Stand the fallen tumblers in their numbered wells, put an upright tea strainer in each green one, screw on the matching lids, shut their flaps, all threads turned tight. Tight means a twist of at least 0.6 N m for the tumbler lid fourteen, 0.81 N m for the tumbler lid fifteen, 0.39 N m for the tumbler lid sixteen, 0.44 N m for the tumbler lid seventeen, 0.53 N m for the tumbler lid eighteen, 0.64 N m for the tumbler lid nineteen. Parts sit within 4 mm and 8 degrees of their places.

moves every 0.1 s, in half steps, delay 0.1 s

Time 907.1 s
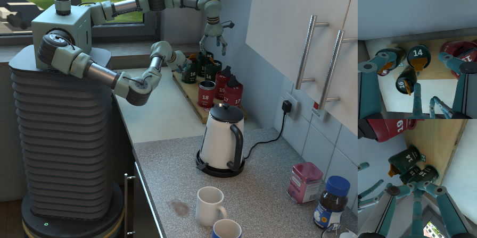C531 R524704710552556564415541533000t500493647i506504647m493504647e473689606 L560688734517598514566499424098t500557646i549471646m451472646e483635747

B521445489
B523440488
B522440487
B521443488
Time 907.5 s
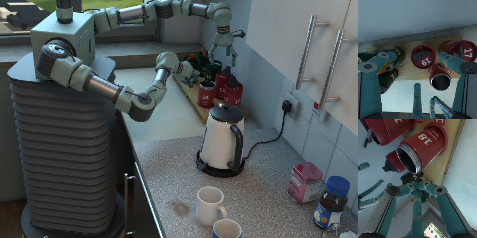C531 R533704679554556563416541536000t500493647i506504647m493504647e478689578 L569689701517597514563500422098t500557646i549471646m451472646e493635720

Rt500504498i495498497 L491496505 B519449489
B517458491
B512469494
Rm505498497 B507481496
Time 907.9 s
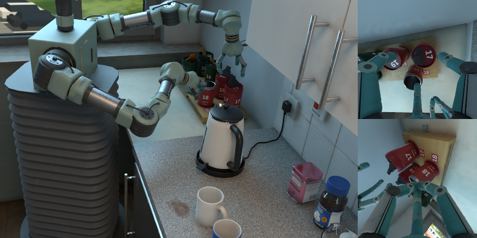C531 R539704656556556561417541538000t500493647i507504647m493504647e481689558 L575688676518597514561500421098t500557646i549471646m451472646e499634699

hold
hold
hold
hold
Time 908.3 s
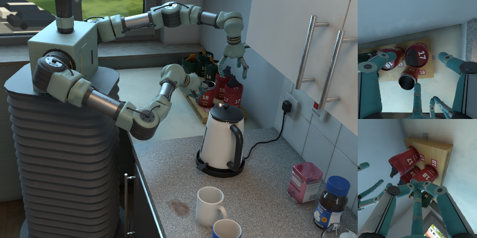C531 R539704655556556561417541538000t500493647i506504647m493504647e482689556 L575688676518597513561500420098t500557646i549471646m451472646e500634697

hold
hold
hold
hold
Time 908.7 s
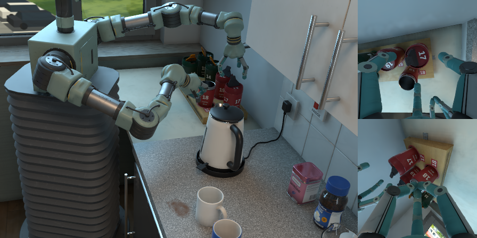C531 R539704654556556561417541538000t500493647i506504647m493504647e481689555 L576688675518598514560500420098t500557646i549471646m451472646e500635696

R496496504
hold
hold
hold
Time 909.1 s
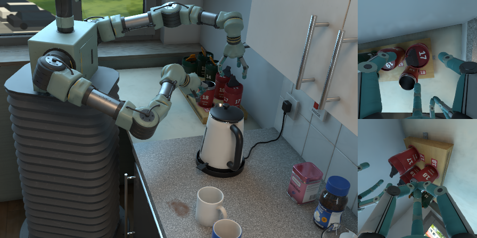C531 R539704655556556561417541538000t500493647i506504647m493504647e482689556 L575688676518598513561500420098t500557646i549471646m451472646e500635697

R510508499 L494500501
R526522503 L491504505
R555548510 L491514507
R581568517 L493520505
